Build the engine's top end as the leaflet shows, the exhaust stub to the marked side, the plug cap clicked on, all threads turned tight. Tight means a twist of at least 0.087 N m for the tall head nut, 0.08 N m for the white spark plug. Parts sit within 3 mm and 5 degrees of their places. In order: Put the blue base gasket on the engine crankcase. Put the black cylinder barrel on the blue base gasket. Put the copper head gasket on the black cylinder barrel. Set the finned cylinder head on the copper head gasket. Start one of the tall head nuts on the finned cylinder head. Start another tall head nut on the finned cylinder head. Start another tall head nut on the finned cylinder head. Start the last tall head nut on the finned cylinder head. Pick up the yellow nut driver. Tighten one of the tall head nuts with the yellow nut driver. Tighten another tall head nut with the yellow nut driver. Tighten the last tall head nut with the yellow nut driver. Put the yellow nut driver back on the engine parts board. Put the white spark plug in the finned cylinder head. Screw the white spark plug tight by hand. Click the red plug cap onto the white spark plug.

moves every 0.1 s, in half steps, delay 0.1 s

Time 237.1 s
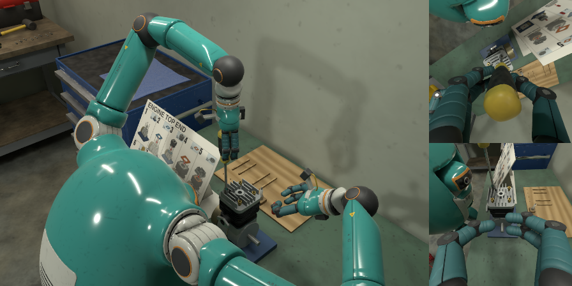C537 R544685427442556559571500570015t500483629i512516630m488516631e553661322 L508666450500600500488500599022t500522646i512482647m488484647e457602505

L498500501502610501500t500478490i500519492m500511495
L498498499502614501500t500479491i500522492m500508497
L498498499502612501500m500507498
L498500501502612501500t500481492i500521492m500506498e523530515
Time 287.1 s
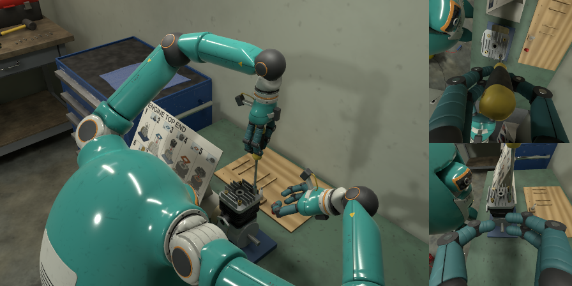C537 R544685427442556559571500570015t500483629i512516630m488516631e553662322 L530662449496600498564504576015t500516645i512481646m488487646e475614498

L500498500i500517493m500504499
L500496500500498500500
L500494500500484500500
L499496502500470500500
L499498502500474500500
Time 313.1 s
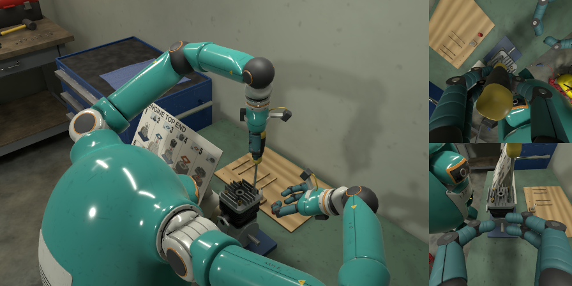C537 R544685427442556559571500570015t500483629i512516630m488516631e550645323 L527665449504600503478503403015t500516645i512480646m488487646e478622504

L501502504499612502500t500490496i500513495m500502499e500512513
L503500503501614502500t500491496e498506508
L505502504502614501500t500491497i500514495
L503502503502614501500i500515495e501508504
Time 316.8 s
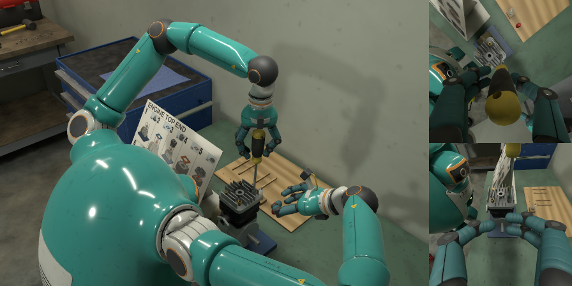C537 R544685427442556559571500570015t500483629i512516630m488516631e550645323 L528666449500600499600500505032t500525646i512476646m488476646e467603494

L501500498500396500500
L501498498499396498500
L502498499499396498500e487484480
L501500498498394499500t500495500i500503501m500503501e496492486
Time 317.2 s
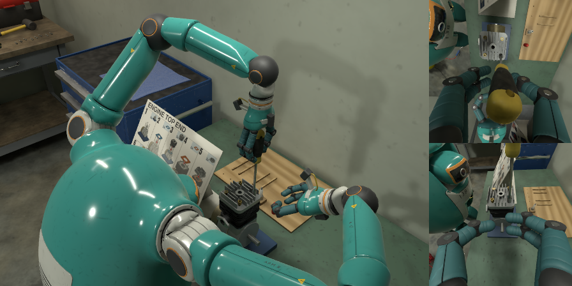C537 R544685427442556559571500570015t500483629i512516630m488516631e550645323 L528666449500600500568500573032t500525646i512476646m488476646e464597488

L502502499498394499500i500504501m500504501e501500496
L502498501498396499500t500494500i500505500m500505500e500500500
L502500501498396499500t500495500i500506500m500506500e499498496
L500500500498402499500t500495498i500504498m500504498
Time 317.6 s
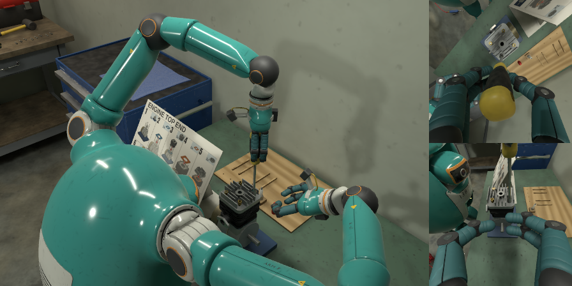C537 R544686427442556559571500570015t500483629i512516630m488516631e550646323 L528666449500600500497500600023t500520646i512479647m488480647e464597487

L501500498500438500500t500487495i500511496m500509497
L500500500500484500500t500480490i500517493m500513494
L500498500500542500500t500481491i500518493
L498498499500588500500t500480491i500520493m500510496
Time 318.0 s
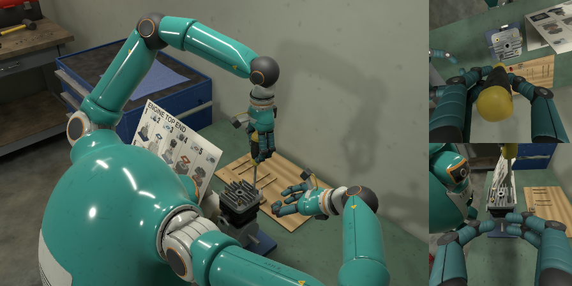C537 R544685427442556559571500570015t500483629i512516630m488516631e550646323 L529666449500600500466500594016t500517645i512480647m488488644e463595484

L498498499502610501500t500482492i500519493m500508497
L498498501502614501500t500480491i500521492m500510496
L498500501502612501500
L498500501502612501500
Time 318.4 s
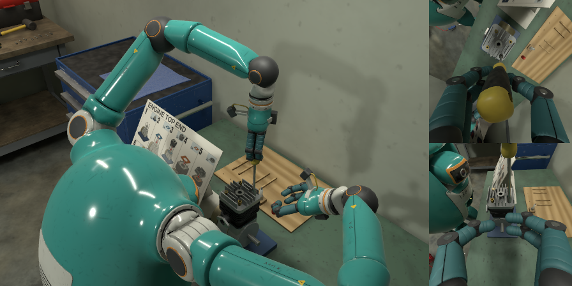C537 R544685427442556559571500570015t500483629i512516630m488516631e550646323 L528666448500600499543501590016t500517645i512480647m488488644e466600491

L499500502502612501500
L499500502501612502500
L499500502502612501500e516526515
L501500502502612501500
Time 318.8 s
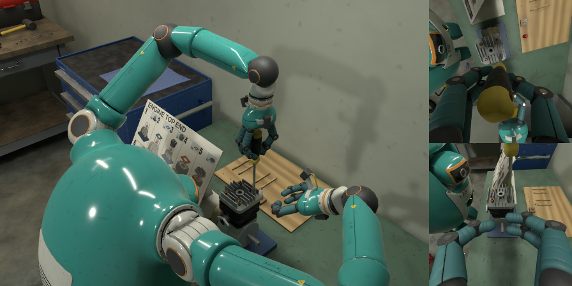C537 R544685427442556559571500570015t500483629i512516630m488516631e550646323 L528666449499600499596501529016t500517644i512480647m488488644e470607497

L501500502502612501500e510518509
L501500502502614501500t500481492i500520493m500509497
L499500502502614501500
L500502500502612501500
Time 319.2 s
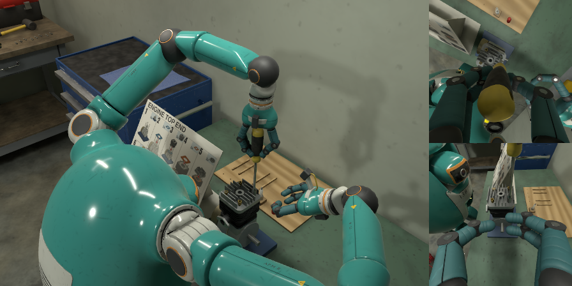C537 R544685427442556559571500570015t500483629i512516630m488516631e550646323 L528666449500600500586500448016t500517645i512480647m488488644e473611500

L502500501502612501500
L502500501501612502500
L502502501501612502500t500483492i500519493m500508497e513524506
L502502501500612500500
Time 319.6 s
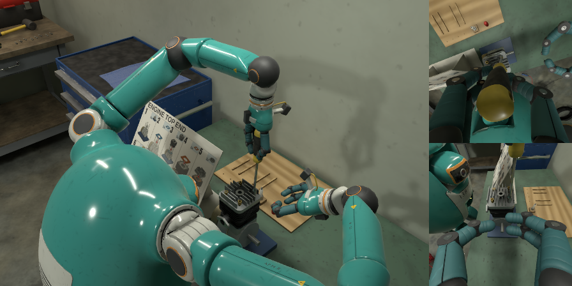C537 R544685427442556559571500570015t500483629i512516630m488516631e550646323 L528666449499600501520501402016t500517645i512480647m488488644e477618502

L502502499500614500500t500483493m500507497
L502502499501614502500
L502500499501612502500e502504499
L502500499501612502500
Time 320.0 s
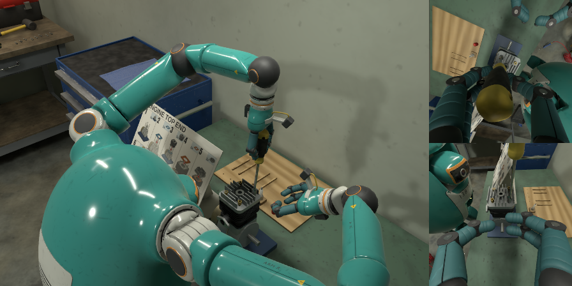C537 R544685427442556559571500570015t500483629i512516630m488516631e550646323 L529666449500600500440500420016t500517645i512480647m488488644e479624503

L501502498502612501500e502504501
L501502498500614500500e498496501
L501500498499614502500e496494499
Re500500500 L501500498501612502500
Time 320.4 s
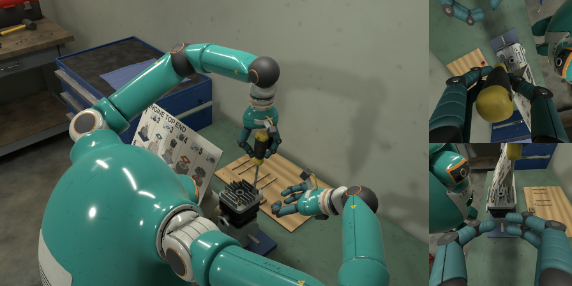C537 R544686427442556559571500570015t500483629i512516630m488516631e550646323 L529666449501600500400501490016t500517645i512480647m488488644e479623503

L501502498502612501500
L501502498502606501500
L499500498501568502500
hold
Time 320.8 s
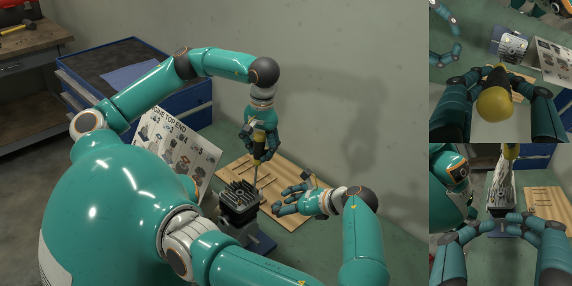C537 R544685427442556559571500570015t500483629i512516630m488516631e550646323 L529666449501600500422500562016t500517645i512480647m488488644e481627503

L500502500500504500500
Lt500489495i500515495m500503499
Lt500492497i500511497m500502500
L500502500500498500500t500497499i500504499m500501500
L500500500500490500500t500501500i500499500m500499500
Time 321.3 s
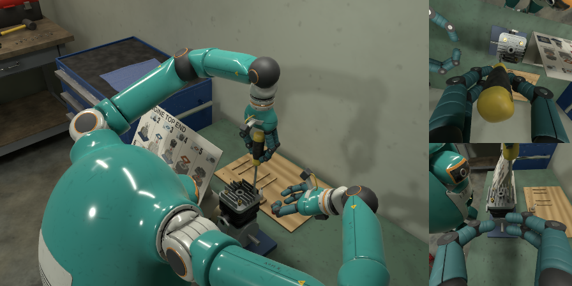C537 R544685427442556559571500570015t500483629i512516630m488516631e550646323 L529666449500600500425500566017t500517645i512480647m488488644e481627503

L500500500500452500500t500501500i500498500m500498500
L500502500501412498500t500502500i500497500m500497500e488476499
L500500500499392498500t500503500i500496500m500496500
L499498502499388498500t500505500m500493501
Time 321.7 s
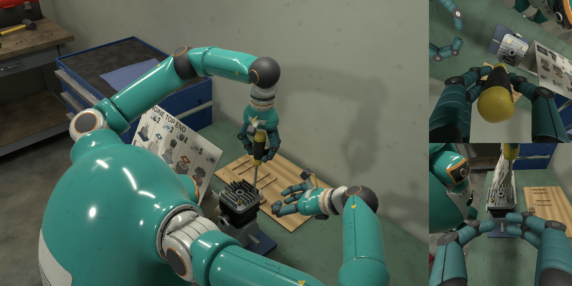C537 R544685427442556559571500570015t500483629i512516630m488516631e550646323 L529666449500600500407500538021t500520645i512477647m488486645e480625503

L501498502498386499500i500499500m500493501
L501500502498388499500m500494501e485472495
Re500496500 L499500502499388498500i500501500m500496501
L498498501499388498500
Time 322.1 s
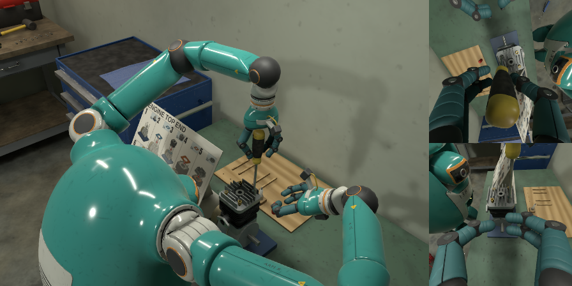C537 R544685427442556559571500570015t500483629i512516630m488516631e550647323 L529666449500600500410500457031t500525645i512475647m488479646e478620502

L498498501499388498500
L499502502498388499500
L500498500498388499500
L498498499499386498500e484466485
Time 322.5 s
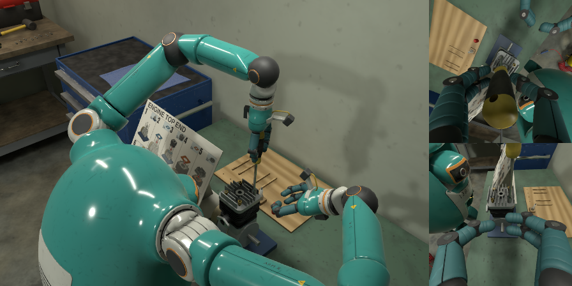C537 R544686427442556559571500570015t500483629i512516630m488516631e550646323 L528666449500600500461500408032t500525645i512475647m488477646e474614501

L498498499499388498500
L496498499498388499500
L498500499498388499500e483470478
L501500498498388499500
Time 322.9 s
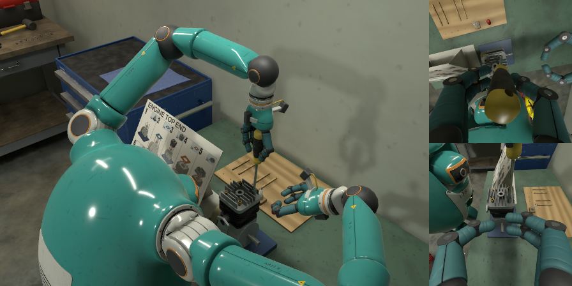C537 R544685427442556559571500570015t500483629i512516630m488516631e550646323 L528666449500600500551500414032t500525645i512476647m488477646e471608498

L499498498499388498500
L499498498498388499500
L499498498498388499500e482470468
L501500498500388500500
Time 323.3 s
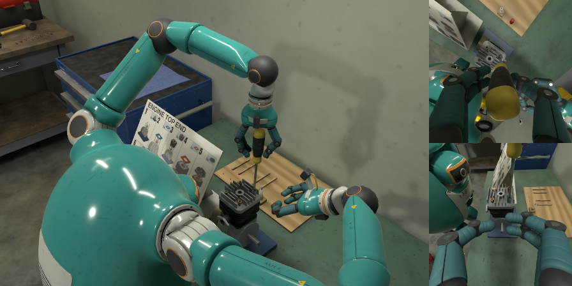C537 R544685427442556559571500570015t500483629i512516630m488516631e550646323 L528666449500600500598500480032t500525645i512476647m488477646e467602493

L501500498500388500500
L501500498498388499500e489484480
L501500498499388498500e496494493
L502500499499388498500t500496500i500505500m500504500e499498496
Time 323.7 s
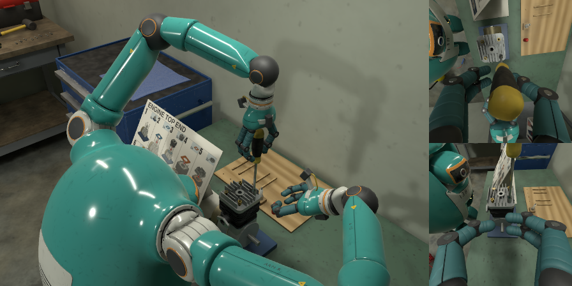C537 R544686427442556559571500570015t500483629i512516630m488516631e550646323 L528666449499600500581501559032t500525645i512476647m488477646e464596487

L502500499498388499500i500506500e501500498
L502500499498388499500t500496500m500504500e501502502
L500500500498388499500t500496500i500506499m500504500
L500500500498394499500t500501500i500501499m500504500
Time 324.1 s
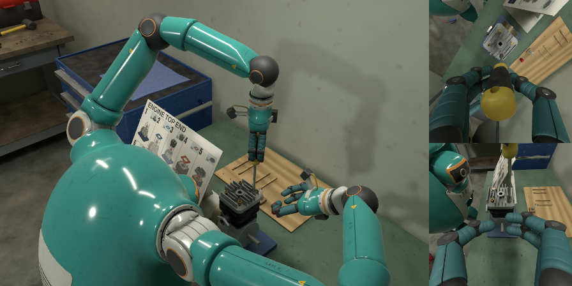C537 R544685427442556559571500570015t500483629i512516630m488516631e550646323 L528666448500600500511500599025t500522645i512480647m488480646e464596486

L500498500500434500500t500492497i500507497m500505498
L502500501500484500500t500483493i500514495m500510496
L500500500500544500500t500476490i500519493m500514494
L498500499500588500500t500479491
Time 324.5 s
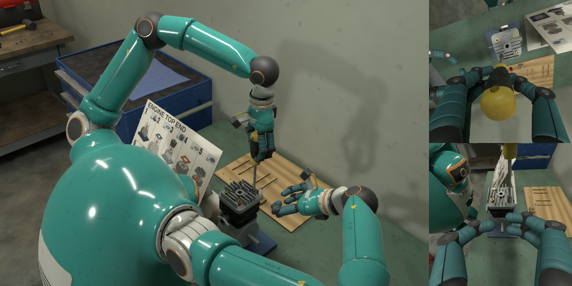C537 R544685427442556559571500570015t500483629i512516630m488516631e550646323 L528666448500600500463500593021t500520645i512481646m488485645e462594483

L498500501502608501500t500479491i500521493
L498500501502612501500
L500500500502612501500i500521492
L499500502502612501500
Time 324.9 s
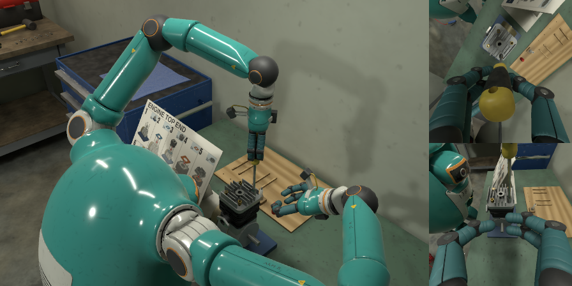C537 R544685427442556559571500570015t500483629i512516630m488516631e550646323 L528666448500600500535500594017t500518645i512481647m488487644e465599490

L499500502502612501500
L499500502501612502500
L499500502502612501500
L499500502502614501500
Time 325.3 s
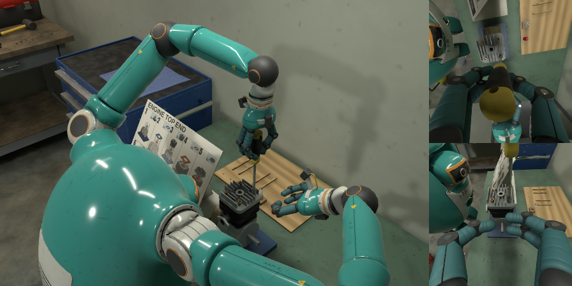C537 R544685427442556559571500570015t500483629i512516630m488516631e550646323 L528666449499600499593501538017t500518645i512481647m488487644e470606496

L499500502502614501500e509518511
L501502502502612501500
L502502501502612501500
L502502501502612501500
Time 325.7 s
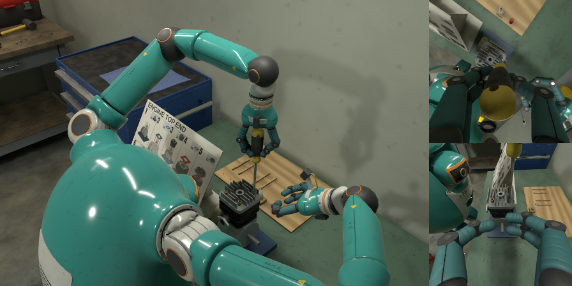C537 R544685427442556559571500570015t500483629i512516630m488516631e550646323 L528666449500600500590500456017t500518645i512481647m488487644e472611500

L502502501501612502500
L502502501501612502500e514524508
Re500500500 L502502501499612502500
L502502501499614502500
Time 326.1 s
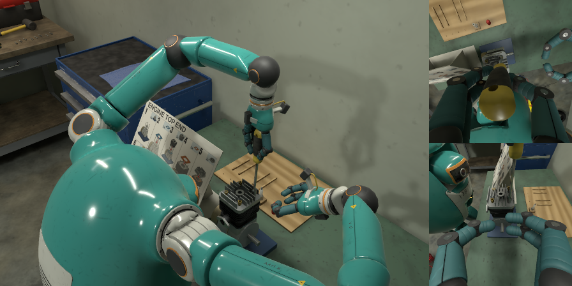C537 R544685427442556559571500570015t500483629i512516630m488516631e550646323 L528666449500600501529501404017t500518645i512481647m488487644e476617502

L502502501502614501500
L502502499502612501500
L501502498501612502500e506512502
L501502498501612502500e500502500
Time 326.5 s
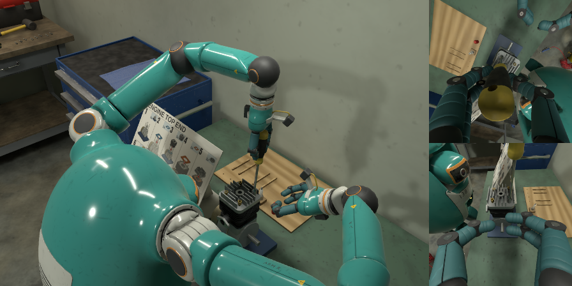C537 R544685427442556559571500570015t500483629i512516630m488516631e550646323 L529666449500600501448501414017t500518645i512481647m488487644e479623503

L501502498499614502500e502504501
L501502498499614502500e504508501
L502502499502612501500e500498500
L501502498502612501500
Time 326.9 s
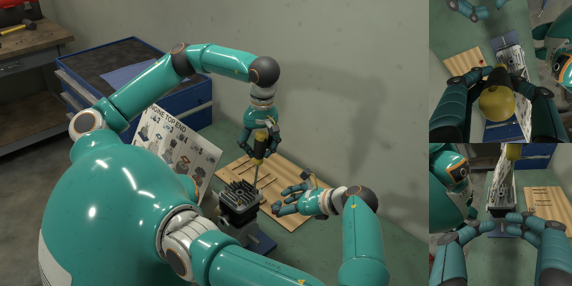C537 R544686427442556559571500570015t500483629i512516630m488516631e550645323 L529666449500600500402500481017t500518645i512481647m488487644e479624503

L499502498501612502500e508514500
L499502498501606502500
L500502500502568501500
hold
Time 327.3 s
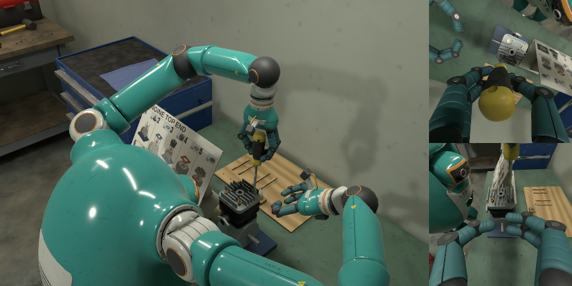C537 R544685427442556559571500570015t500483629i512516630m488516631e550646323 L529666449500600500419500558017t500518645i512481646m488487644e481626503

L500502500500504500500
hold
hold
Lt500484493i500516494m500507497
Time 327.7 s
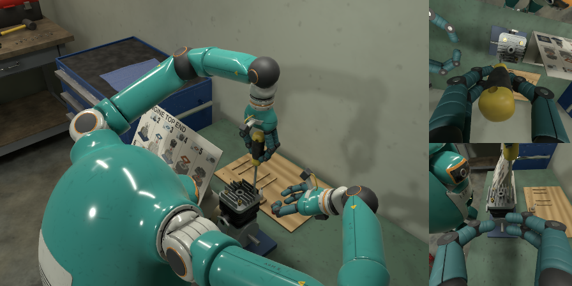C537 R544685427442556559571500570015t500483629i512516630m488516631e550646323 L529666449501600500426501567017t500518645i512481646m488487644e481627503

L500502500500490500500t500495498i500506498m500503499
L500502500500450500500t500501500i500499500m500499500
L502502501500410500500t500502500i500498500m500498500
L501500502499390498500t500503500i500497500m500497500e486472498
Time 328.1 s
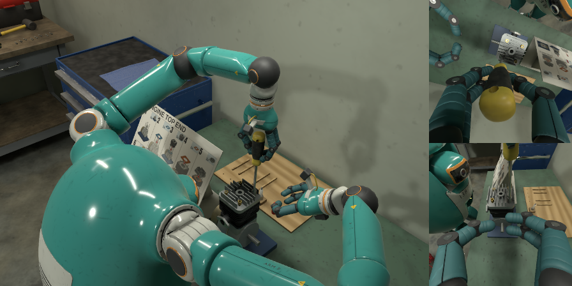C537 R544685427442556559571500570015t500483629i512516630m488516631e550646323 L529666449500600500412500548020t500520645i512479647m488486644e481626503

L499500502499386498500t500503500i500497500m500496500
L499498502499386498500m500497500
L499498502499386498500m500497500
L499498502498386499500t500501500m500497501e483470493
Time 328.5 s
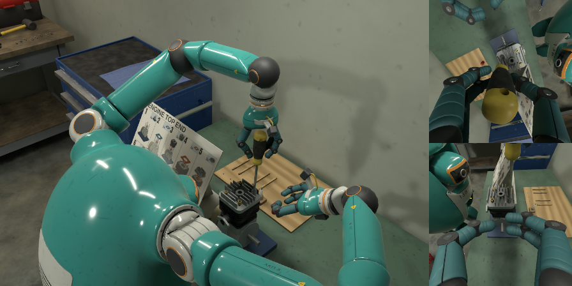C537 R544685427442556559571500570015t500483629i512516630m488516631e551647323 L529666449501600500405501468027t500523645i512476647m488483644e478621503

L499500502498386499500m500496502
L499498502499388498500t500501501m500496502
L498500501499388498500t500501501m500496501e483470489
L498500499498388499500
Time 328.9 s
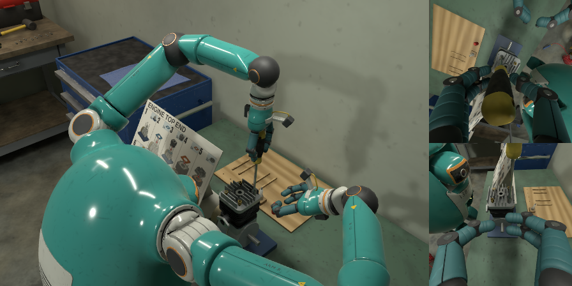C537 R544686427442556559571500570015t500483629i512516630m488516631e550647323 L529666449500600500461500408030t500524645i512476647m488478646e475615501

L498498499498388499500t500501500
L498500499498386499500e482470482
L498500499499386498500
L499498498499388498500
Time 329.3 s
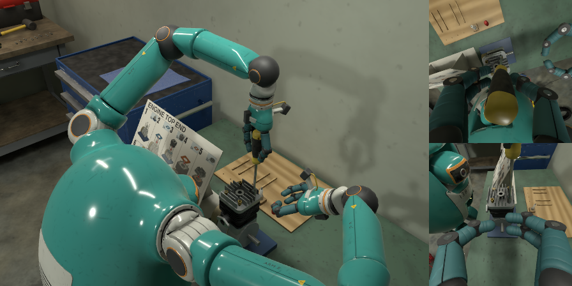C537 R544685427442556559571500570015t500483629i512516630m488516631e550646323 L528666449500600500542500409032t500525646i512476647m488476646e471608498

L499498498498388499500
L501500498498388499500e483470472
L501500498498388499500
L499498498498388499500
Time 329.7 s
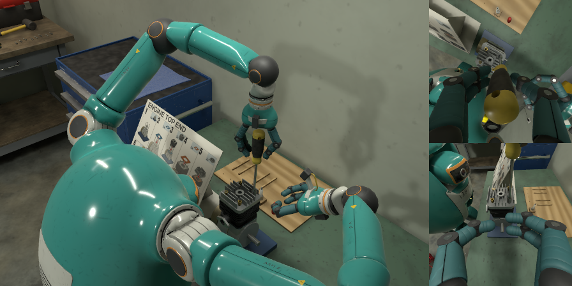C537 R544685427442556559571500570015t500483629i512516630m488516631e550646323 L528666449500600500595500470032t500525646i512476647m488476646e467602493

L499500498498388499500e483472466
L501500498500388500500e486478471
L501498498500386500500e495492488
L502500499498386499500e499500498
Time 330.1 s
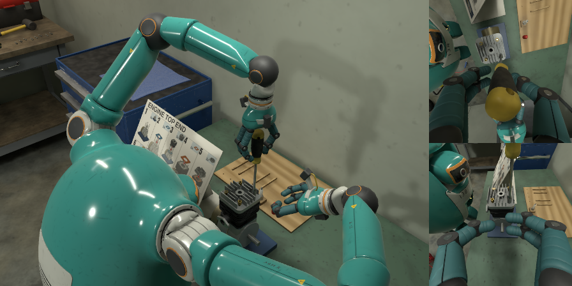C537 R544685427442556559571500570015t500483629i512516630m488516631e550645323 L528666449500600500586500550032t500525646i512476647m488476646e464597487

L502502501498388499500t500496500i500504500m500504500e499498498
Re500500500 L502500501498388499500t500495500i500505500e500500500
L501496498499388498500t500495500i500505500m500504500e501498498
L502502501498386499500t500495500i500505500m500504500e498496493
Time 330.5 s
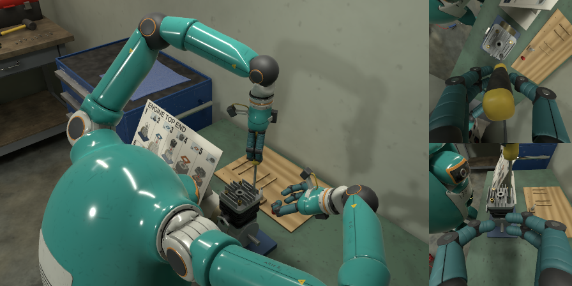C537 R544685427442556559571500570015t500483629i512516630m488516631e550645323 L528665448500600499521501598025t500522646i512480647m488479646e463596486

L502500499498394499500t500496500i500504500m500504500
L501500498500434500500t500495498i500503499m500503499
L500500500500484500500t500487494i500509496m500509496
L499500502500544500500t500480491i500515494m500515494
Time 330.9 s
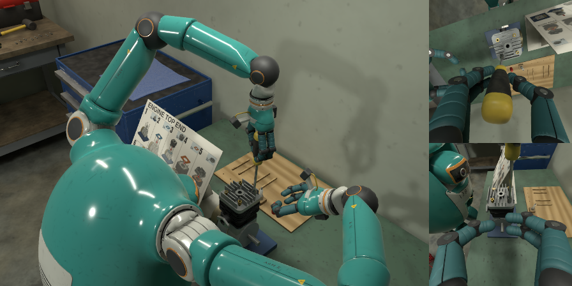C537 R544685427442556559571500570015t500483629i512516630m488516631e550645323 L528666448500600500462500592020t500519645i512482647m488481646e462594483

L499500502502588501500
L499500502502608501500t500480491i500515494m500516494
L498500499502612501500
L498500501502612501500i500515494
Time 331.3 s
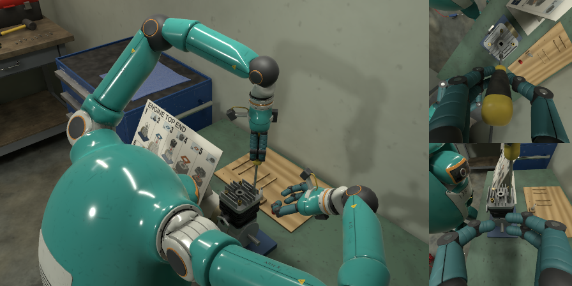C537 R544685427442556559571500570015t500483629i512516630m488516631e550645323 L528666448500600500524500597017t500517645i512484646m488482646e465598489

L498500501502614501500
L499500502501614502500
L499500502501612502500
L499500502502612501500
